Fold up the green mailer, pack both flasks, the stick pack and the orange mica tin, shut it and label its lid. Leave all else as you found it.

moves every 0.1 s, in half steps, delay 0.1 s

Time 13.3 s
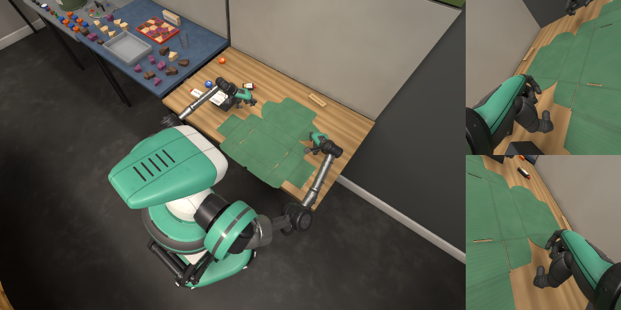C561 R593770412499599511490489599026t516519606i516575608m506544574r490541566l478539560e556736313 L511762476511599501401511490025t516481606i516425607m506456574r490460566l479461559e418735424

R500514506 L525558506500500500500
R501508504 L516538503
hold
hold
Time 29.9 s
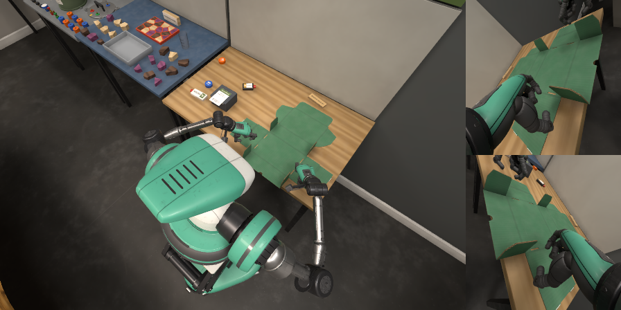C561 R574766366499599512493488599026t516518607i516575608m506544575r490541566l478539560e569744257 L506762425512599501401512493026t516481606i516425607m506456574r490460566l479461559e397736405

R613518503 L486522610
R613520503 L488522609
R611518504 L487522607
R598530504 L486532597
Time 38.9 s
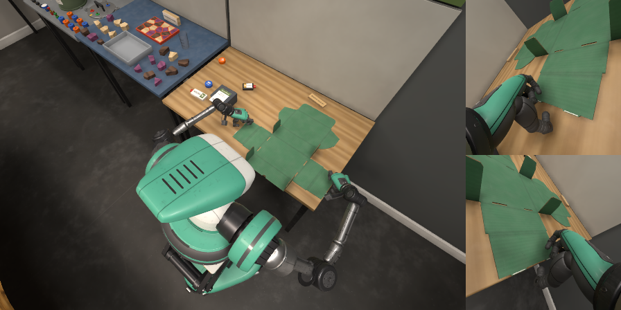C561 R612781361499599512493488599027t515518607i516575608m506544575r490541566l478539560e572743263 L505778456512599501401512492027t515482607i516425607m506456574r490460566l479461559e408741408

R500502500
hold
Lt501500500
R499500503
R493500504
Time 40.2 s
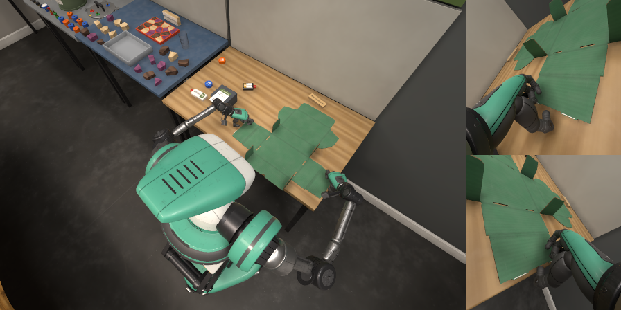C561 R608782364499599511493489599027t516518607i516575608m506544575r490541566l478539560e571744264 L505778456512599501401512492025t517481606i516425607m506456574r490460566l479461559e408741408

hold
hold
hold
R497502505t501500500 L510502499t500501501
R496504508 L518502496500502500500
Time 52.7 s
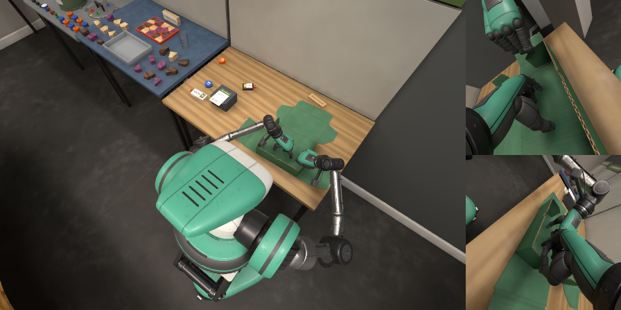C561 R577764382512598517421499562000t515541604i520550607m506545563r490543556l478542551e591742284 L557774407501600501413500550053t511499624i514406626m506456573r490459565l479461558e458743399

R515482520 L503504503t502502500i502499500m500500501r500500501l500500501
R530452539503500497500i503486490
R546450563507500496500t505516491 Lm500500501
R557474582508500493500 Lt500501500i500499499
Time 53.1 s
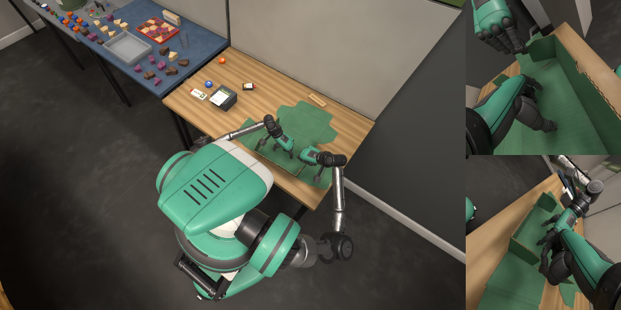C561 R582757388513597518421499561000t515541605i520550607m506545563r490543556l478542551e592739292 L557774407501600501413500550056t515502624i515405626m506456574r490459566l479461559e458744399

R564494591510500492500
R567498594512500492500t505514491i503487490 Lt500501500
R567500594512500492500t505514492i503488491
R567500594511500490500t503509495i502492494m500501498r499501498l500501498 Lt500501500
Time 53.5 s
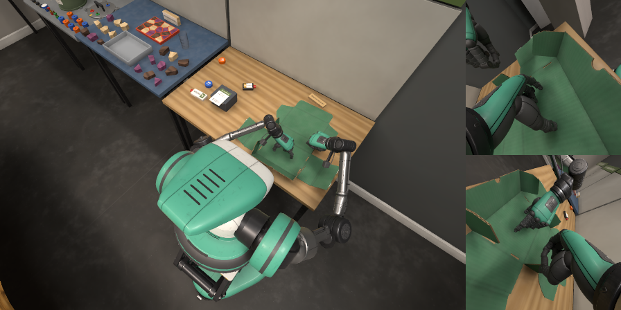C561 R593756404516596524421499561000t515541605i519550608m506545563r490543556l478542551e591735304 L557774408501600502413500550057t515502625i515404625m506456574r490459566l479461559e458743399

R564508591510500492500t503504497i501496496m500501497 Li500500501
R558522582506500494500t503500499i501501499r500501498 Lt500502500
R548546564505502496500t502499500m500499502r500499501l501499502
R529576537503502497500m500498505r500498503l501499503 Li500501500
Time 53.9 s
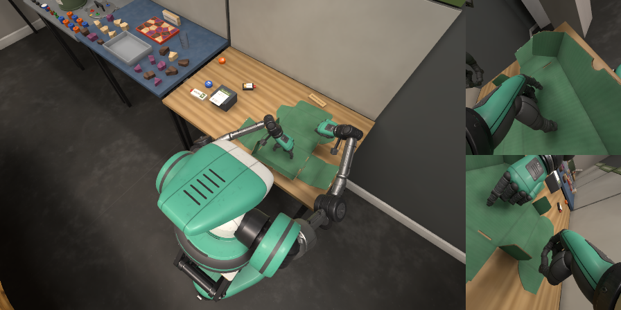C561 R606757422520594529420498561000t516541605i520551607m506546560r490544554l477543549e586725322 L557774407501600502413500550057t515502625i515403626m506456574r490459566l479461559e459743399

R511588515m500498506r500498504l501498504 Lt500501499
R503558503m500499504r500499503l501499503
Rm500500503r500499502l501499502
Rr500499502l501500502
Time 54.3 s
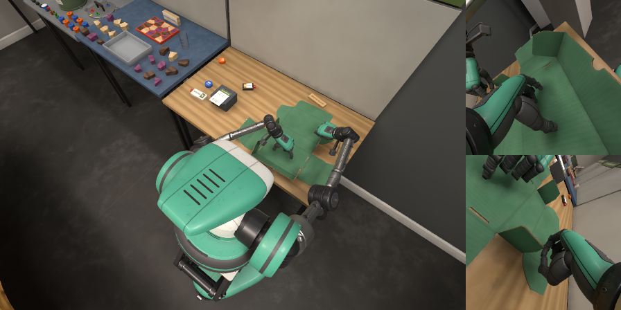C561 R609771427521593530421499561000t517540605i520552607m506544566r490542559l478540553e581723328 L557774408501600501413501550058t515503624i515404625m506456574r490459566l479461559e458744399

hold
Rr500500501l500500501
R500502500t501501500
R499502498 Li499501500
Lt500500501
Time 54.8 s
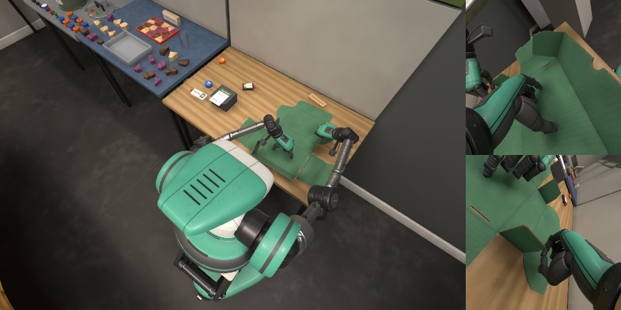C561 R610771427522593530421499561000t517540605i520552607m506544568r490541561l478540555e581723328 L557774408502600501413501550058t515503624i515404625m506456574r490459566l479461559e458744399

hold
Li500501500
Ri500498499
R498500501 Li501500500
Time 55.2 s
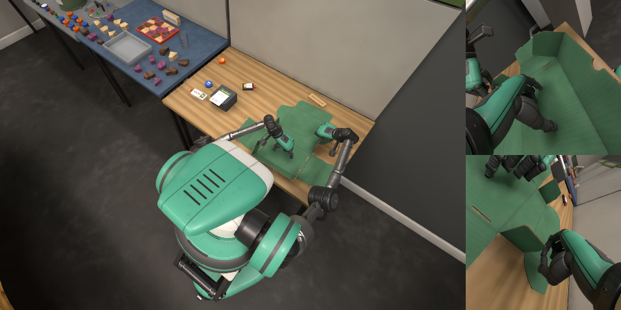C561 R610772426522593530421499561000t517540605i520552607m506544568r490541561l478540555e581723327 L557774407501600501413500550057t515503625i514405625m506456574r490459566l479461559e459743399

R492502490 L498516501t500499500
R486504477501498497500 L498530501
R482502472 L496534501
R484496478502500499500 Li500499500
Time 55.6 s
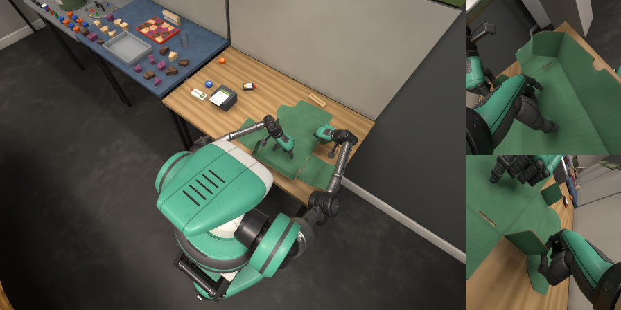C561 R607771423523592531420499560000t517540605i520551607m506544568r490541561l478540555e583729321 L557774407502600502413501550058t515504624i515405625m506456574r490459566l479461559e459744399

R486488484t501503499i500496498m500500501 Lt500497500
R486486484502500499500t503510495i502490494 Li501498500
R482482477503498497500t504516491i503485490m500500499r500501499l500500499 Lt500496500
R479478469503498497500t504517489i504484488m500500497r500501497l500501498 Li500498500
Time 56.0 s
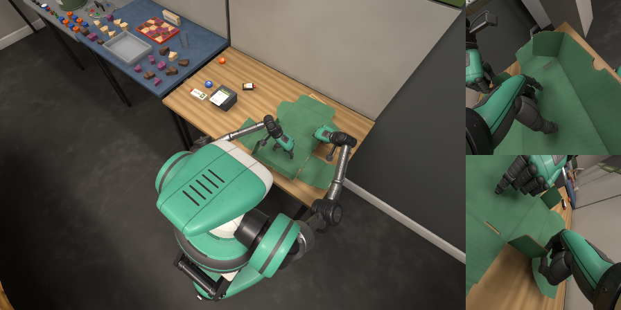C561 R605767420524591533421499561000t516540606i519551608m506544568r490541561l478540555e585732317 L557774407502600502413501550059t515504624i515405625m506456574r490459566l479461559e459744399

R475478462504500499500e518520446 Lt499495501i500498500
R472482459506500498500m500500497r500501497l501501498
R466488454505500496500t504514492i503488491m500501498l500501498
R465496451505500496500t504514491 Lt499495501
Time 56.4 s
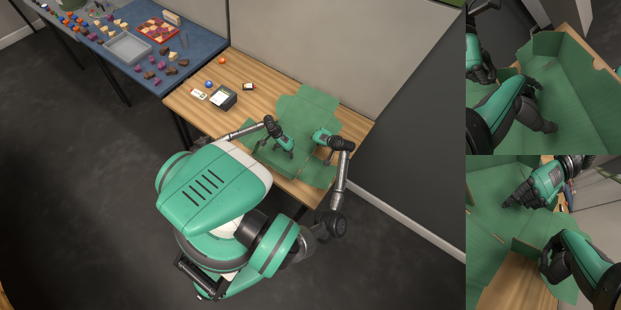C561 R599761411527589538421498561000t516542606i519550608m507544564r490543557l478542552e589738304 L557774407502600502413501550058t515504624i515405626m506456574r490459566l479461559e459743399

R465504452505500496500i503487490 Li500498500
R468512454505498496500t504515491i503486490
R470518459503498497500 Lt500494501i500497499
R475522464503500497500
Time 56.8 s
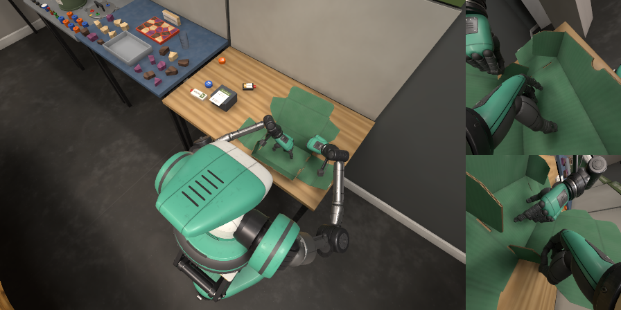C561 R591761402530586542420499560000t516542606i519550608m507545564r490543556l478542551e590742291 L557774407502600502413501550058t515504624i515405626m506456574r490459566l479461559e459743399

R483526474504500499500t503513492i503488491m500500499r500500499
R487528481502500499500t503508495i502492494m500501497r500501498l500501498
R495524491t502504497i501496497 Lt500494501
Rt502499499i501500499m500501497r499501498l500501498 Lt500493501
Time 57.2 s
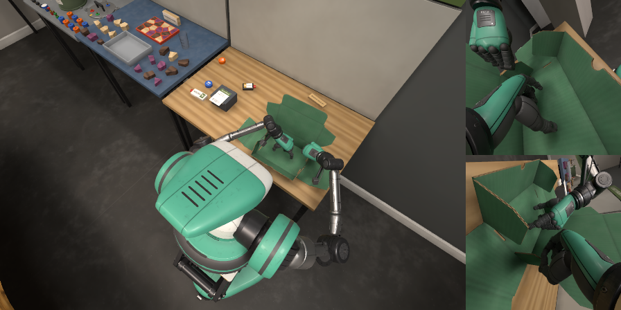C561 R588764396531584544420498560000t516542605i519551607m507546561r490544555l478543550e589744284 L557774407502600502413500550058t514503624i515404625m506456574r490459566l479461559e459743399

Ri501501500m500499501r499500501l501499501
Rt502499500m500498504r500499503l501498503
Rt502504498i501496497m500498506r500498505l501498504
Rt502510495i502490493r500499503
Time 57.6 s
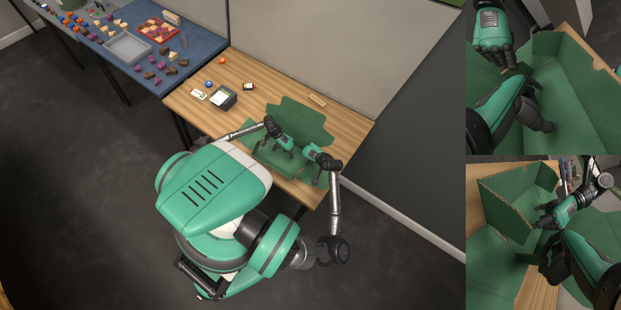C561 R588765396531584544420498560000t516541604i521552607m507544564r490542557l478541552e589744284 L557774407502600502413500550058t515503624i515404625m506456574r490459566l479461559e459743399

Rt503514492i502487490m500500501r500500501l501500501 Lt501493501i501498500
Rt503512493i503488492m500501498r500501498l500501498
Rt503507496i502493496m500500497 L499530503t501492502
R506514506t502502499i502497499m500500497r500501498 L496496501497502497500
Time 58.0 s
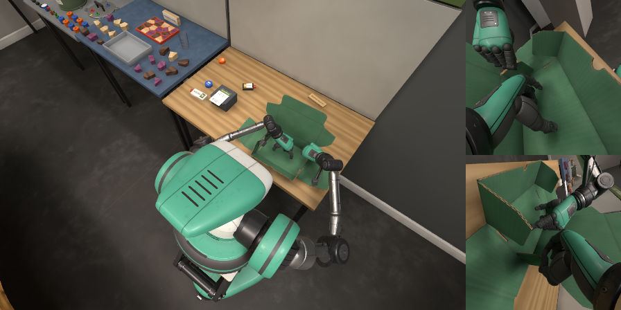C561 R588764396531584544420498560000t516541604i519551606m507544564r490543557l478542552e589744284 L557774407502600502413500550058t515503624i515404625m506456574r490459566l479461559e459743399

R506520506t502498501i501501501m500500497r500501498l500501498 L492452501497504491500
R506520504m500501500r500500499l501500500 L492408501497506484500t501496501i500501501
Rt502500501m500500503r500499502l501499502 L487386498498508482500t500504499i499502500
Rt502506498i501493496m500500504r500498503l501498503 L473394501499510477500t500506498
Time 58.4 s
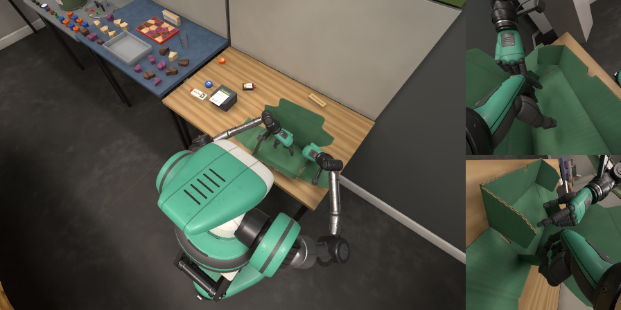C561 R588766397531585543420498560000t516541603i520552607m507545563r490543556l478542551e589745284 L555759407510599501416508553052t515497626i515403626m506456574r490459566l479461559e456741402

Rt503512494i502488491r500499502l500499502 L458408506499512473500
Rt503513493i501488491m500500499r500500499l500501500 L441436513500514468500
Rt503509495i499493496m500500497r500501497l500501498 L430462519500516466500
Rt504505498i501496498 L423484521500516466500t500501500
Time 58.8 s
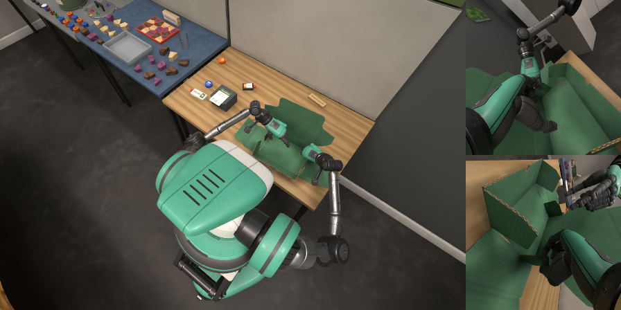C561 R588766397531585543420498560000t514541603i520550605m507544564r490542557l478541552e589745284 L545744409532595499425526561056t515502624i515404625m506456574r490459566l479461559e444743402

Rt503500500i501500500m500500497r500501498l500501498 L421494522499516465500
Rt503498502i501502502m500501498 L419498522499516465500
Rt502499501i499501501m500500502r500500501l501500501 L421500522500516466500
Rt503506498i501494497m500500504r500499503l501499503 L446500516499512477500
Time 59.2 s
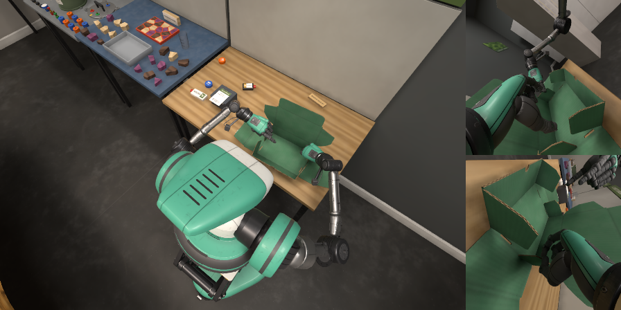C561 R588766397531585543420498560000t515541603i521552607m507545562r490543556l478542550e589745284 L529742413554584494441543569057t515502624i515404625m506456574r490459566l479461559e427748396

Rt504511493i502488491r500499502l501499502 L477502507
Rt504511493m500500499r499500500l500500499
Rt503507496i498494497m500500497r499501498
Rt503502499i501498499r500501498
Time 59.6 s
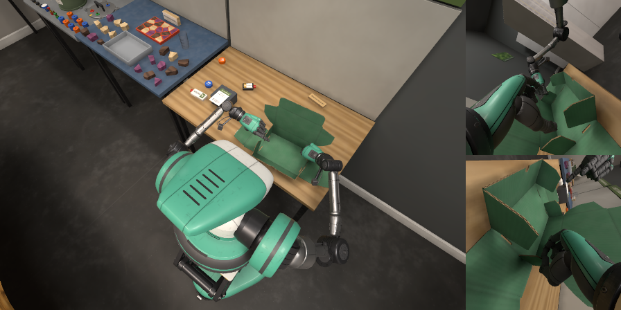C561 R588766397531585543420498560000t514541603i520550605m507545564r490542557l478542552e589745284 L526741414558581493445545570057t515502624i515404625m506456574r490459566l479461559e425748395

Rt503498502i501502502m500501497r500501498l500501498
Rm500500501r500500499l501500500
Rt503502499i500498499m500499504r500499502l501499502 L503502501
Rt503509496i501491494r500499503l501499503
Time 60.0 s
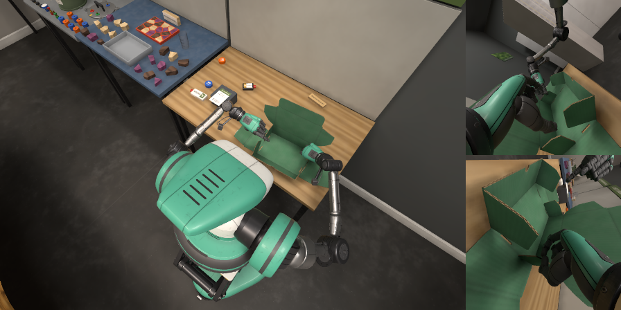C561 R588766397531585543420498560000t516541603i521552607m507544563r490543556l478542551e589745284 L526742414558581492445545570057t515502624i515404625m506456574r490459566l479461559e425748395

Rt503513493i502488491m500500501r500500501l500500501
Rt503509495i502491494m500501497r500501498l500501499
Rt502505498i502496498m500500497l500501498
Rt502500501i501500501m500500497r500501498l500501498 L501502502t502499501i500498500
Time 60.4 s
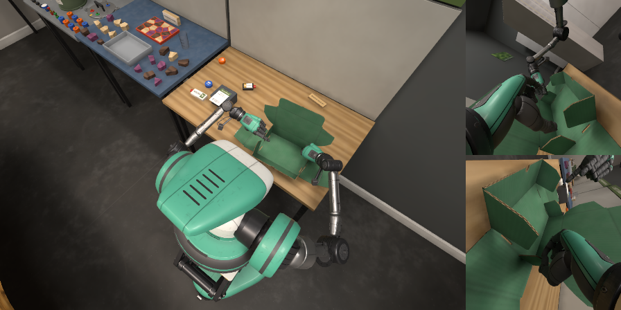C561 R588766397531585543420498560000t516541603i520551605m507545563r490543556l478542551e589745284 L527742414558581492445545570057t515502624i515404625m506456574r490459566l479461559e426748395

Rt501497502i500502502m500501499 Lt526483501i502489497m500500512r499500502
Ri499502502m500500502r500500501l501499501 Lt551456491i505475491m498480541r499498525l500501510
Rm500500504r500499503l501498503 Lt554431472i509461477m497430548r495464552l494486536
Rt501499502m500499505r500498504l501498504 Lt525420456i510465475m499398517r493410538l485445541
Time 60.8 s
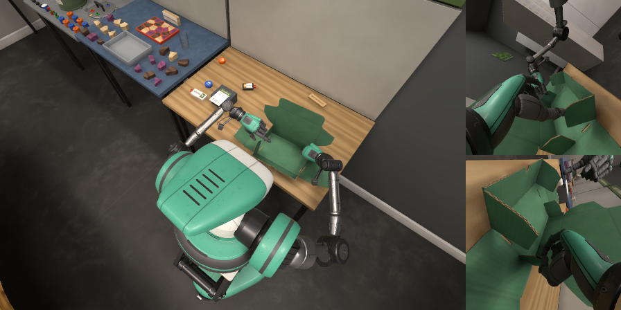C561 R588766397531585543420498560000t516540603i520553607m507545564r490543557l479541551e589745284 L527742414558581493445545570042t566463616i520378615m504435618r489456595l479461574e426748395

Ri500499500 Lt490433458m501417489r494405508l478421515
Rt502500502i500498499 Ll486437493
Rm500500501r500500501l500500501 Lt485486492m500489491r500479486l494468482
Rt502500502 Lt493496499m500494495r500491492l501490491
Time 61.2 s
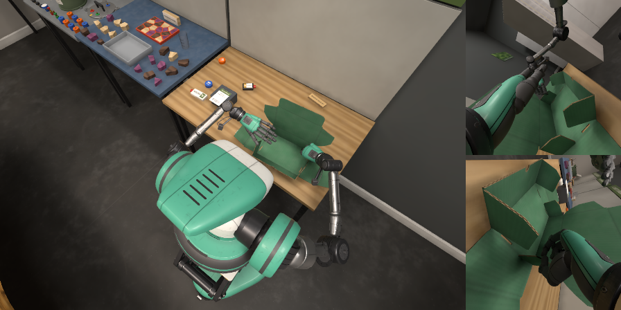C561 R588766397531585543420498560000t516541603i520552607m507544567r490541560l479540554e589745284 L527742414558581492445545570028t560398575i527357597m505353608r483363605l459385592e426748395

Rt502504500i501494497m500500501 L502512499m500495496r499494494l501495495
Rt503510496i502489493 L501542496500498500500t498499500m500496496
R503510503t503514493i502486490m500500498r500500498l500501498 L502568493500496500500t499499499m500499498
Rt503511495i501489493m500500497r500501497 L502580493500494500500t501500499
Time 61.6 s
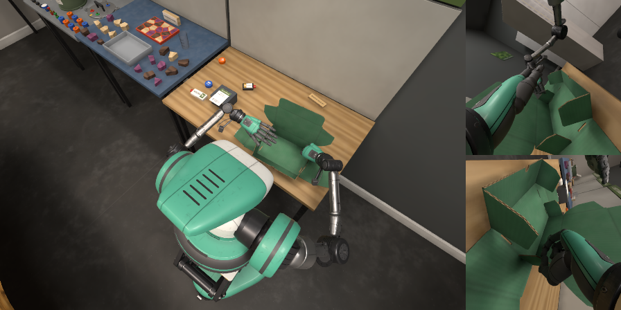C561 R588766397531585543420498560000t516541604i520551606m507544568r490542560l478540554e589745284 L527747413558581493444545570030t556396575i527357597m504347602r482356598l460378585e425750393

R505510503t503506498i502494497l500501498 L503580497502494499500
Rt502501500i501498499m500500497r500501497l500501498 L508578504t500501500
Rt501499501i499501501m500500497l500501498 L513568513498498501500t499500500
Rm500501500r499500500l501500500 L515546520490496508500
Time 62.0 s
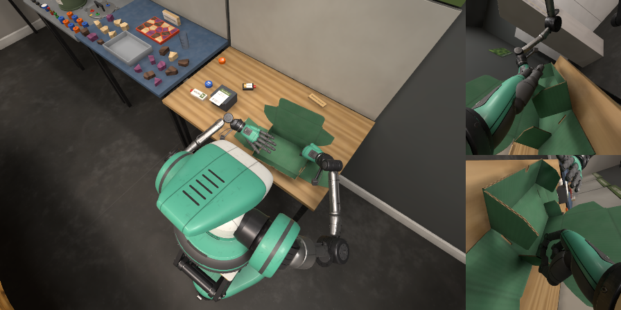C561 R588766397531585544420498560000t516541604i522550606m507544564r490543557l478542551e589745284 L528764413558581495442545568030t556397574i527357597m504347602r482356598l460378585e423754387

Rt502504499i499496498m500500503r500499502l501499502 L514526525483496512500
Rt503509496i502490493 L514512523481496513500
Rt504513493i503486490m500500501l500500501 L513510519481496513500t502500500
Rt504512493i504488491m500501498r500501498l500501499 L511510520481496513500
